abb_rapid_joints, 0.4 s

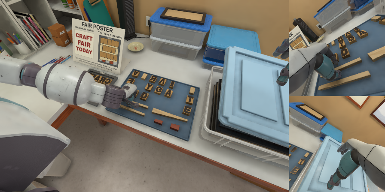R joints 92 49 -53 124 58 -100 60, 651 -168 1199, 0 0 -100, 100 0 0, 119, tips 21 -14 152, 30 130 154, 6 130 155. L joints 71 74 -92 132 9 -68 97, 518 324 824, 10 2 -100, -96 -26 -10, 12, tips 21 -35 153, 23 -81 155, 9 -54 93. Torso joints 503. Camera 164 37 1464, 52 30 -80, 50 -87 0
T_ROB_R: MoveAbsJ [92.0,49.4,-53.5,123.7,57.8,-99.5,60.4], vmax, fine, tool0;
T_ROB_R: g_MoveTo 119.0;
T_ROB_R: Set_thumb [21.3,-13.6,151.9];
T_ROB_R: Set_index [29.9,129.6,153.6];
T_ROB_R: Set_middle [5.8,130.3,154.5];
T_ROB_L: MoveAbsJ [71.0,74.3,-91.5,131.8,8.7,-67.7,96.9], vmax, fine, tool0;
T_ROB_L: g_MoveTo 12.1;
T_ROB_L: Set_thumb [21.5,-34.8,153.1];
T_ROB_L: Set_index [23.0,-80.8,154.8];
T_ROB_L: Set_middle [8.9,-53.8,92.6];
Set_torso [503.4];

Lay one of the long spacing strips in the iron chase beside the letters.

T_ROB_R: Set_thumb [21.2,-13.5,151.9];
T_ROB_R: Set_index [30.0,129.5,153.6];
T_ROB_R: Set_middle [5.7,130.2,154.5];
T_ROB_L: MoveAbsJ [70.3,73.9,-91.6,131.1,7.8,-67.4,97.4], vmax, fine, tool0;
T_ROB_L: g_MoveTo 11.5;
T_ROB_L: Set_thumb [21.4,-35.8,153.2];
T_ROB_L: Set_index [22.9,-80.6,155.0];
T_ROB_L: Set_middle [8.8,-53.8,92.6];
